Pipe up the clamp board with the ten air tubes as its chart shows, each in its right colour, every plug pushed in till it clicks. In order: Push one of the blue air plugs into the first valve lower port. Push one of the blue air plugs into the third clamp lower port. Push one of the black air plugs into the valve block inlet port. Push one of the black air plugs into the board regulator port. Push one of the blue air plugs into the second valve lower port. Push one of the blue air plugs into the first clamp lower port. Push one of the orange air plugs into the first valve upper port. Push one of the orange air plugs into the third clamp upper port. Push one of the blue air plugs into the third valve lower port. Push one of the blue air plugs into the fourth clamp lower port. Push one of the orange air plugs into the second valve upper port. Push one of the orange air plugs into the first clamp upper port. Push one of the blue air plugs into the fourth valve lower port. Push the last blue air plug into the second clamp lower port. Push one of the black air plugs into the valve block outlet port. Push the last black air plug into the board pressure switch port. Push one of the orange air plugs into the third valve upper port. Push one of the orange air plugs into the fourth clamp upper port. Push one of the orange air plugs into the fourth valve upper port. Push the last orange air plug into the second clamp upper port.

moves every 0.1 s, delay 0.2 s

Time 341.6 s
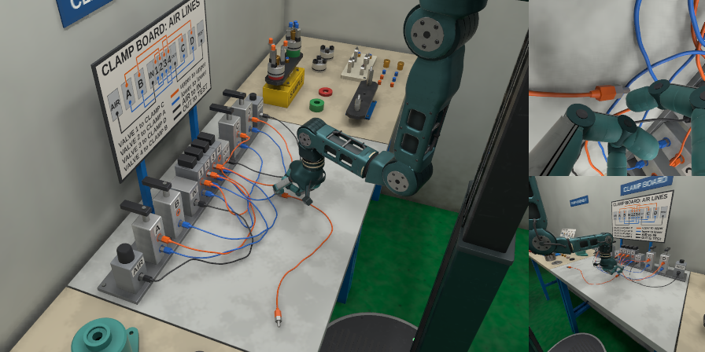C540 R514738518450582528428443539025t500525609i516509636m483510636e580678465

Ri503501500m497501500
Rt500485506i498499500m502499500
Ri497498500m503498500
R501499500t500495502i496498500m504498500
R503495498m503498500
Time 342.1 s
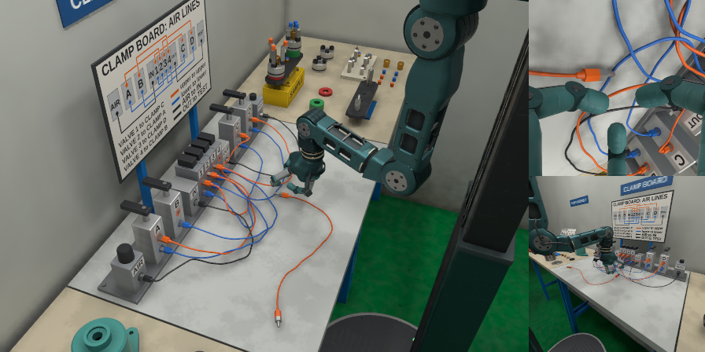C540 R514732518450582528428443539031t500482635i523513636m477513636e580678466

R506493497
R505502498500499500500t500499500
R503512499
R501511500
hold
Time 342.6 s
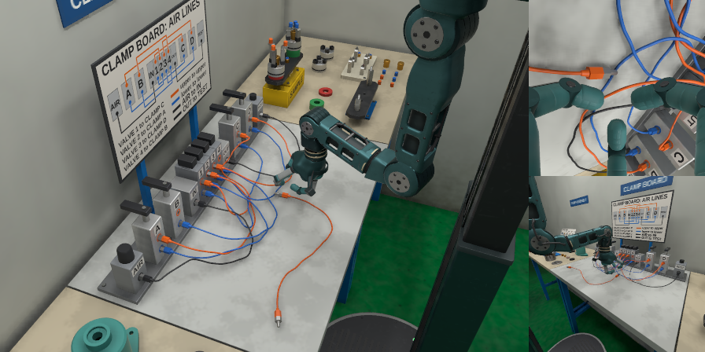C540 R515732517450582528428443539029t500478637i520511636m480511636e581678464

R500500500
hold
Rt500506504
Rt500507507
Rt500511502
Rt500519490
